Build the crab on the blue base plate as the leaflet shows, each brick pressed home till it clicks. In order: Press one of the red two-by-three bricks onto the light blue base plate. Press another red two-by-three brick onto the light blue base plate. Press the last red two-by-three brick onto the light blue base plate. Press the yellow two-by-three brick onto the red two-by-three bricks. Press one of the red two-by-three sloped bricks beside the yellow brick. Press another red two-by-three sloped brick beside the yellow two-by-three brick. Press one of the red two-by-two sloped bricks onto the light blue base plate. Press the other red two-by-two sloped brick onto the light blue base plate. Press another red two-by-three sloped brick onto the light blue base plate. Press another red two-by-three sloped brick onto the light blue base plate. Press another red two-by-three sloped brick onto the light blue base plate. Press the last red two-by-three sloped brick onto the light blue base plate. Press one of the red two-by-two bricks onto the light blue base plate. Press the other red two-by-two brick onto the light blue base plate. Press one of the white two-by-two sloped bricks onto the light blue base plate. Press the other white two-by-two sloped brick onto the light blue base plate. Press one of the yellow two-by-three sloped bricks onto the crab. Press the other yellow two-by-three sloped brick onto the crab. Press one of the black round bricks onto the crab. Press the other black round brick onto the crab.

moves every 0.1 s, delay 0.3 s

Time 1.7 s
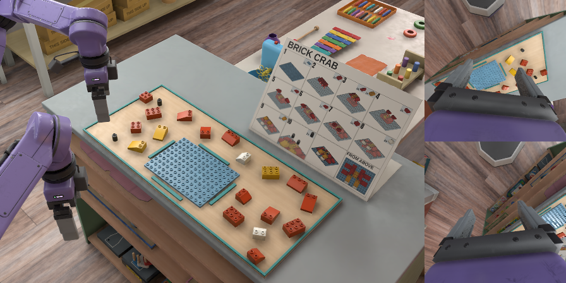C543 R426694398500600500484500599094e402644318 L430689479500600500484500599094e361646525

hold
B504500496
B514500487
B529499472
B544498459
R505502499 L506502499 B556497448
B563497443
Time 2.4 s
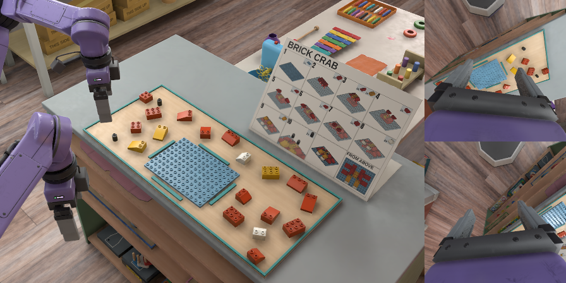C543 R428694397501600500486500599094e403644317 L433688477501600500486500599094e364646526

L502500498 B566497440
B564497441
B559497444
R499500499 B550498452
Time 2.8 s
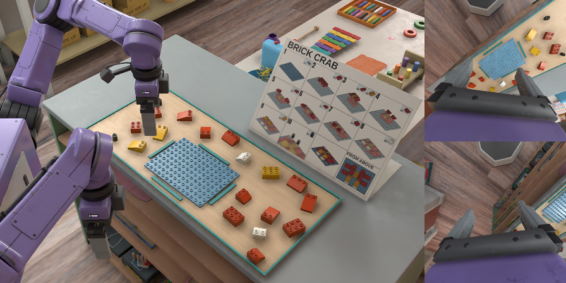C543 R448694386500600500500500600094e410644311 L465689465500600500501500600094e399646523

B539498465
L497499501 B524499479
B509500493
R497498502 L496499503 B500500508
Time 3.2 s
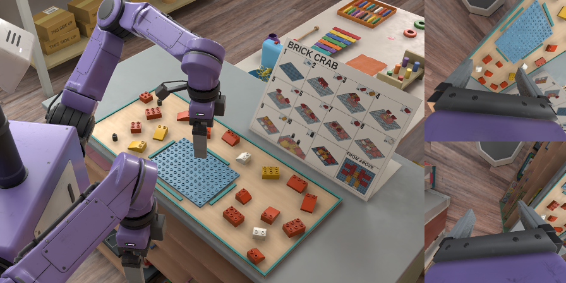C543 R466694371500600500515500599094e417644303 L494689447500600500515500599094e440646514

B499500520
B501500531
R503501501 L502501501 B502500542
B502500552
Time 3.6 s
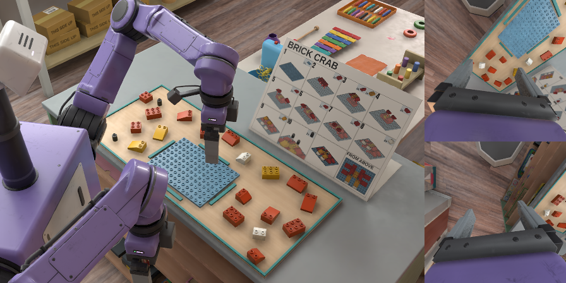C543 R469694370500600500516500599094e419644301 L498689445500600500516500599094e449646511

B502500562
L497499502 B502500570
B502500576
B502500581
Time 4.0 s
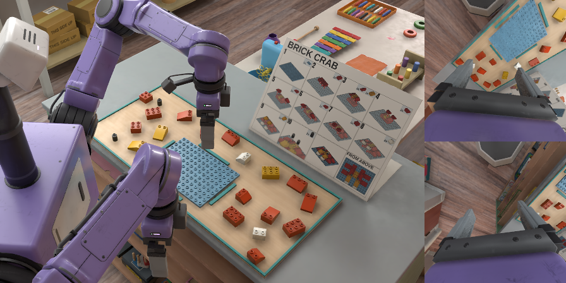C543 R474694380500600500504500600094e432644305 L494689458500600500504500600094e438646517

B503500585
R500500501 B503500587
B503500588
B503500587
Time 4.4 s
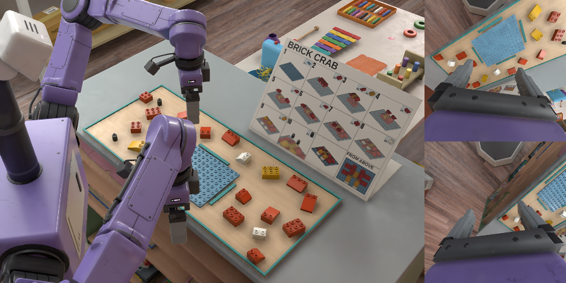C543 R479694399500600500483500599094e453644316 L482689479500600500483500599094e416647525

B503500584
B503500579
B502500573
B502500566
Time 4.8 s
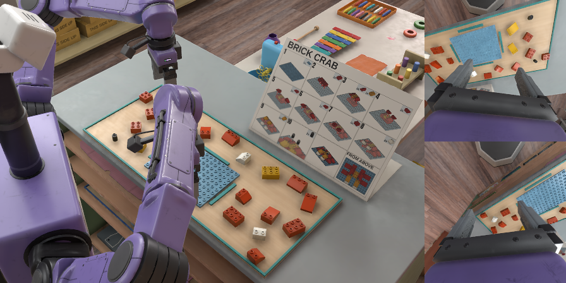C543 R481694421500600500460500592094e475644334 L464689500500600500460500592094e389647528

B502500557
R500499499 B502500547
B501500536
R501500498 L501500499 B501500525
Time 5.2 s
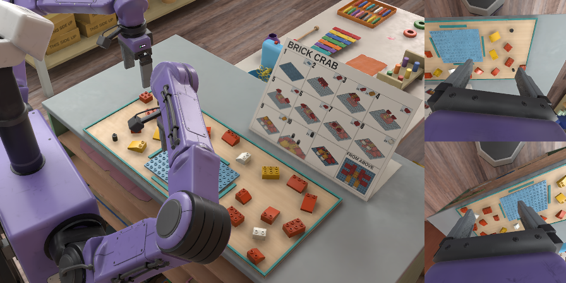C543 R478694439500600500443500582094e489644354 L446689513500600500443500582094e366647526

R500500498 L501499499 B500500513
L502499499
hold
L501500499
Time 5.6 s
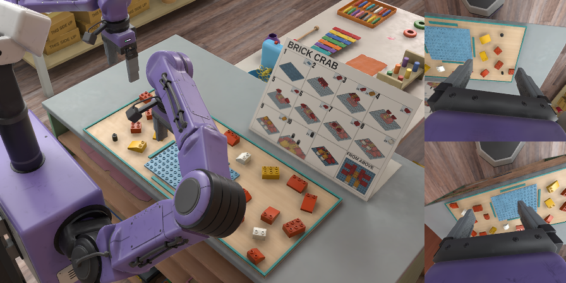C543 R475694446500600500435500576094e495644365 L436689517500600500436500576094e354647522

hold
R500500500
hold
hold
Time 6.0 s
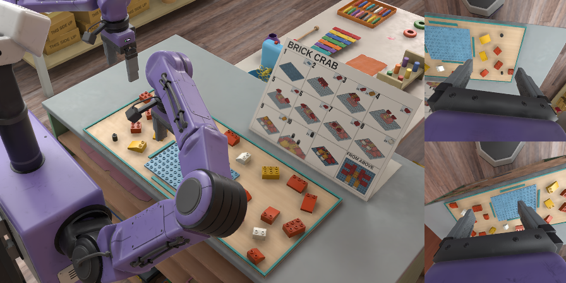C543 R475694446500600500435500576094e496644365 L436689517500600500435500576094e353646522

R503504499500500500468 L501504502500497500468
R508509498 L503510505500492500500e503508508
R519522496 L507524513500482500500e506515515
R531535494500499500500 L512539521500472500500
R543554492 L517560530500461500500
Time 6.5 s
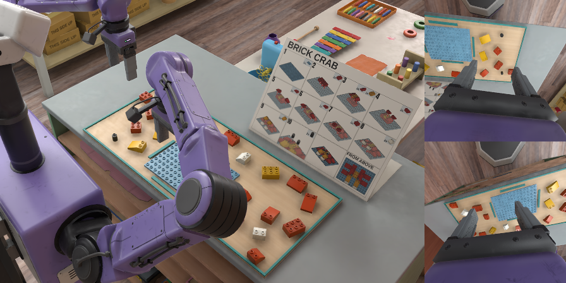C543 R475694446500600500435500576067e496644365 L437689517500600500434500576063e354646522

R552568490e529543485 L520576535500452500500
R557578488500499500500e530550484 L522588538500447500500
R558581487e527551485 L521591539500446500500
R554573488500498500500e520544486 L520582537500449500500
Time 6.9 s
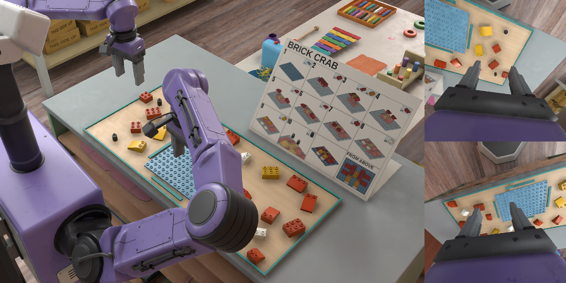C543 R485706444500600500435500576062e500649362 L440702524500600500415500552062e356651527

R547561489e514536489 L517568532501455499500
R534542492e509526492 L513548524501467499500
R523527494 L508530516501478499500
R512513497 L504515509501488499500
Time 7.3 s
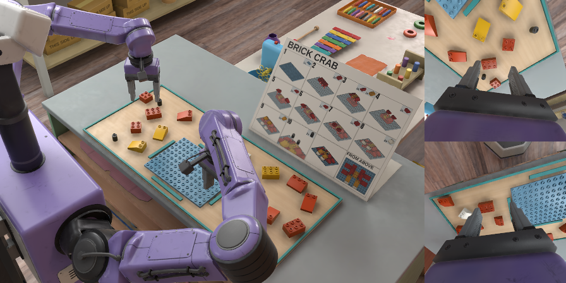C543 R502730440499600500434499575062e509664358 L447729536499600499400499498062e363660533

R506506499500500499500 L502506504
hold
hold
R500500500
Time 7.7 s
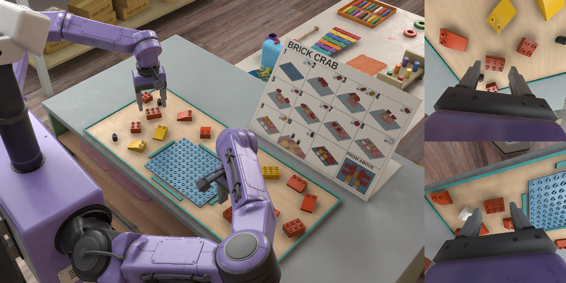C543 R510739438499600500433499574062e511671355 L450739541500600500404500473062e368665536

hold
R500502500
R500507500
R500513500
R500517499
R500516500
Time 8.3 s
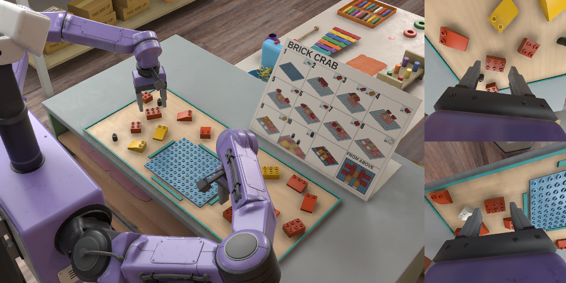C543 R510739439500600500433500574062e511671356 L450739541500600500404500472062e368665536

R500513500
R500509500
R500506500
R500504500
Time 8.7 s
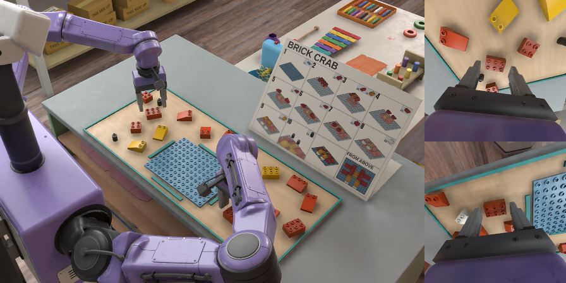C543 R510744438500600500433500574062e512672356 L450739541500600500404500472062e368665536

hold
hold
hold
R500500500500501500460
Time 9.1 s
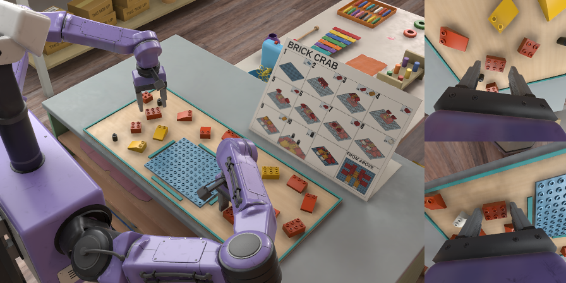C543 R510746439500600500433500574062e512673357 L450739541500600500404500472062e368665536

R500499500500501500460
R500499500500501500460
R500499500500500500490
R500500500500500500490
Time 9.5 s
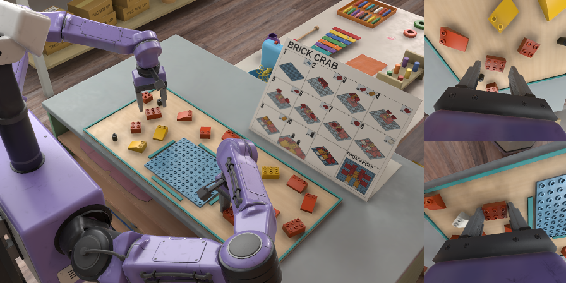C543 R510747439500600500433500575047e512673357 L450739541500600500404500472062e368665536

R500500499500500500490
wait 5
R497492504500496500500
R494484508500491500500
R488475519500479500500e500489516
R481473529500468500500e502489527
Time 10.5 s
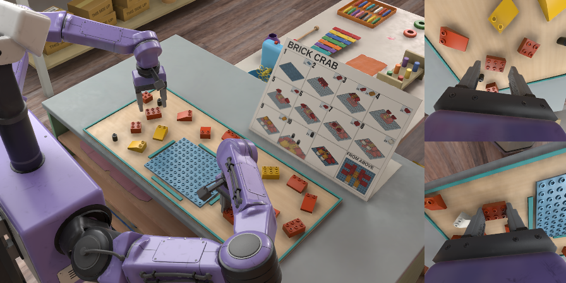C543 R510746438500600500434500575046e512673356 L450739541500600500404500472062e368665536

R474478542500455500500e504491542
R468487551500446500500e505497553
R464495556500439500500
R462499558501437500500
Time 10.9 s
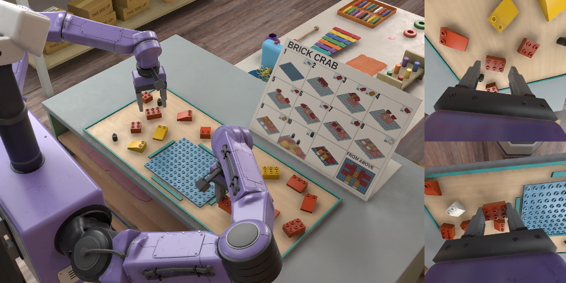C543 R507739444500600500419500558046e512670360 L450739541500600500404500472062e368665536

R462500558501436500500e498510562
R463501557501437501500e495515561
R466503553501442501500e493519557
R470506546501449501500e491519551
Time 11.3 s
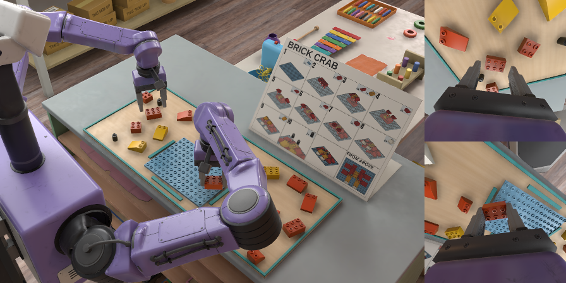C543 R496737462500600499400500498046e514669378 L450739541500600500404500472062e368665536

R478510535501462500500e493518537
R485513523501475500500
R493511512501487500500
R497507505501494500500
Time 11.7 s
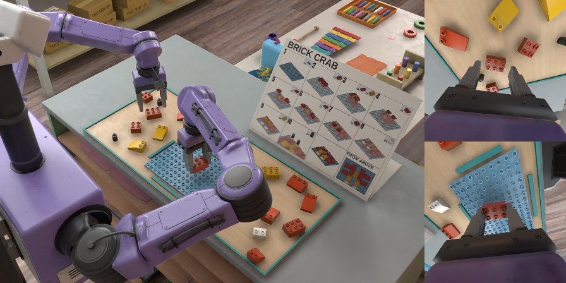C543 R486738478500600499420499440046e512674397 L450739541500600500404500472062e368666536

hold
hold
hold
R501503499 L500505500
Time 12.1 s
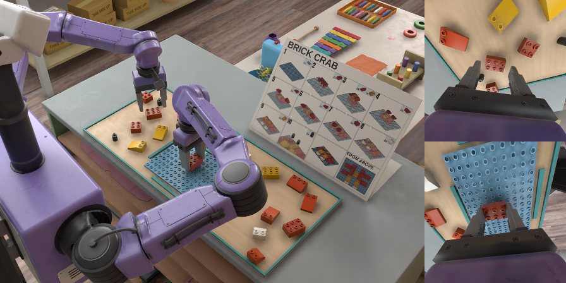C543 R483741482500600500431500427046e511678403 L450739541500600500404500472062e368665536

R501506499 L500511500
R501508499 L500516500
R500508500 L500517500
R500509500 L500515500
R500511500 L500512500
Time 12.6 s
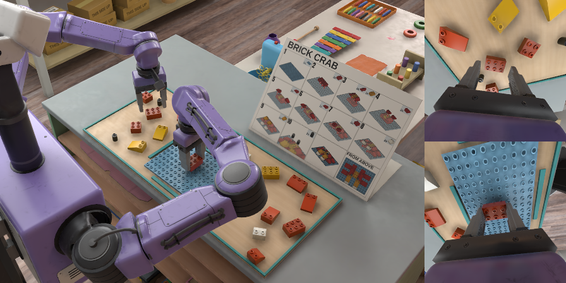C543 R483742482500600500431500427046e511679403 L450740541500600500404500472062e368666536

R500513499 L500508500
R500514499 L500505500500500500460
R500508499 L501503501499500500460
R500501499 L501501501499500500460
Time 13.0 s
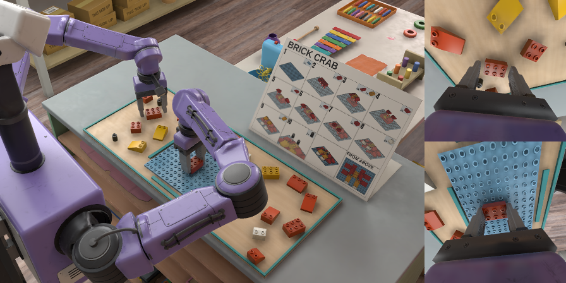C543 R483744482500600500431500427046e511679403 L450745541500600500404500472062e369668537

R500500499 L501501501500500500490
L501501501500500500490
L501501501500500500490
hold
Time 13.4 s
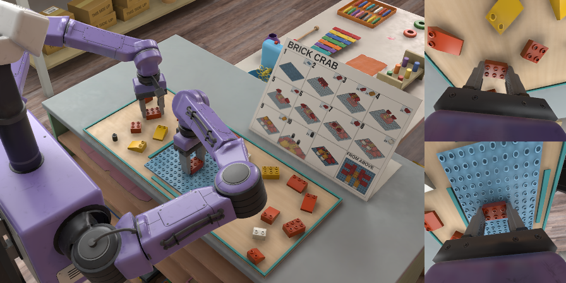C543 R483745482500600500431500427046e511679404 L450746541500600500404500472046e369668537

hold
hold
L500501500
hold
hold
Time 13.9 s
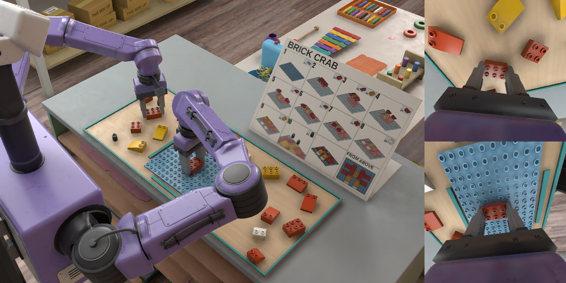C543 R483745482500600500431500427046e511679403 L450746541500600500404500472046e369668537

R500500500500500500510
R500499500500500500508
Re501504500
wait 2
R500499500
R500497500
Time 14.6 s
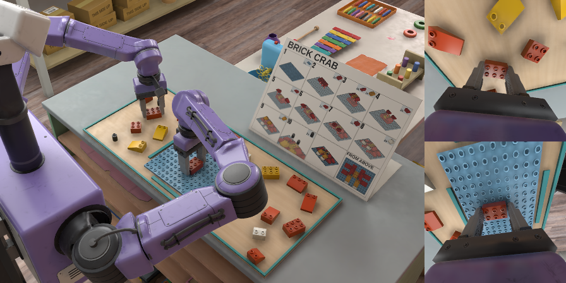C543 R483745482500600500431500427054e511679403 L450746541500600500404500472046e369668537

R501490500
R503484498 L501500499
R511479493500501500500 L502493496500499500500
R520480484500503500500 L505485490500497500500
